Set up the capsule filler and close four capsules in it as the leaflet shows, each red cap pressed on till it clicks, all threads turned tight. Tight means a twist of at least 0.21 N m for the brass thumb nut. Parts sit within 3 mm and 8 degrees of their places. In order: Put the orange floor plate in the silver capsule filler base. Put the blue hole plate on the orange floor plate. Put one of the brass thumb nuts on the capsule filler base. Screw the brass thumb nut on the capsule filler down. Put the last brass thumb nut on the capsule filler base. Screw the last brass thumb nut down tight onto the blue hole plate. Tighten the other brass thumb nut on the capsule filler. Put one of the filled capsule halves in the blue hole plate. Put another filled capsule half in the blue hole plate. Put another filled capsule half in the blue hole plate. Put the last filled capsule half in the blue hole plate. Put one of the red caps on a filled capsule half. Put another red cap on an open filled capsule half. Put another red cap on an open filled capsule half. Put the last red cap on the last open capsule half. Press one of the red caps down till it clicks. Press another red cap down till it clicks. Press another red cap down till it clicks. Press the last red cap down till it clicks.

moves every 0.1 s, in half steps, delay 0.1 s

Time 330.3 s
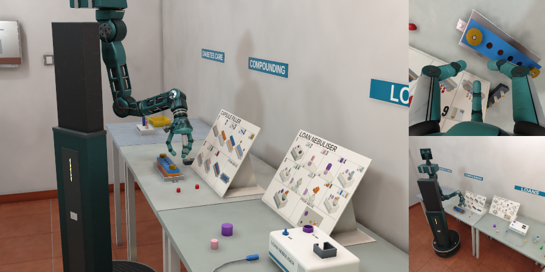C513 R476635749499600500470500595046t500469652i527516652m473515652e410591788

hold
hold
hold
hold
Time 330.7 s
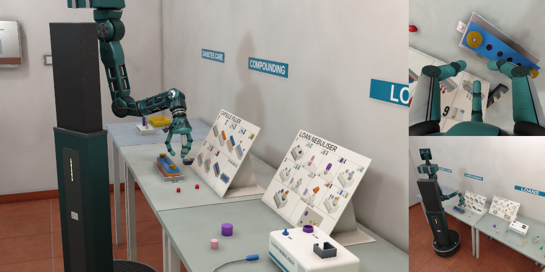C513 R473634746500600501470499595046t500468652i527516652m473515652e409591787

hold
hold
hold
hold
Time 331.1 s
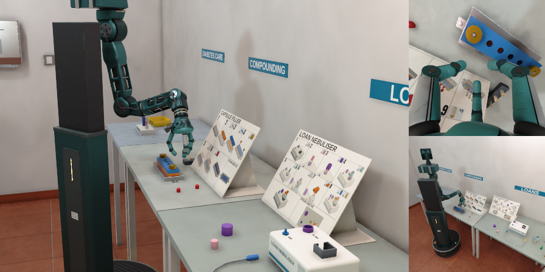C513 R475634748500600500470500595046t500468652i527516652m473515652e409591788

R501474504t500504500i497498500m503498500
R504446514500502500500t500510500i492495500m508496500
R508426529500508500500t500504499i494497499m505497499
R507418544500512500500t500519492i476486488m524486488
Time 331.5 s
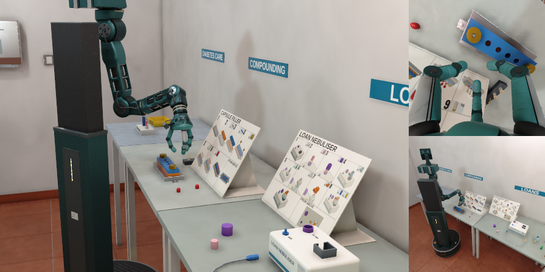C513 R475627749500600500471500596035t500475652i523513652m478513652e412590787

R511426563500518500500t500503500i498499500m502499500
R518444582500522500500i501501503m499501503
R531464593496520493500t500502500i497498500m503498500
R542480596491516484500t500523487i472484480m528484480
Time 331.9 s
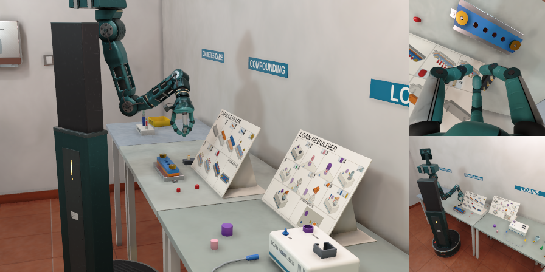C513 R478612763502600499484501599022t500480651i516509651m484509651e419589790

R551490592492512479500t500504498i494496497m506497497
R560498583495510481500t500490505i511507506m488507506
R567508573502510483500
R570520568507512488500t500493504
